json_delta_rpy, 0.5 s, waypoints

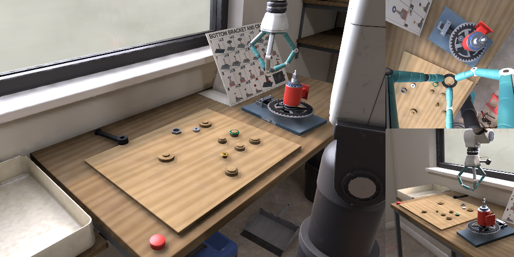R 232 -601 182, 0 0 -100, -89 46 0, 27, tips 0 -19 166, 18 10 167, -18 10 167. Base. Camera 72 459 532, 33 -82 -46, -93 -38 0

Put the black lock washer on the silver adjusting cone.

{"arm": {"position": {"x": -74.8, "y": -100.9, "z": -1.0}, "grip": 0.07, "thumb": {"thumb_x": 0.0, "thumb_y": 1.5, "thumb_z": -0.5}, "index": {"index_x": -4.0, "index_y": -1.6, "index_z": -1.6}, "middle": {"middle_x": 4.1, "middle_y": -2.1, "middle_z": -1.6}}}
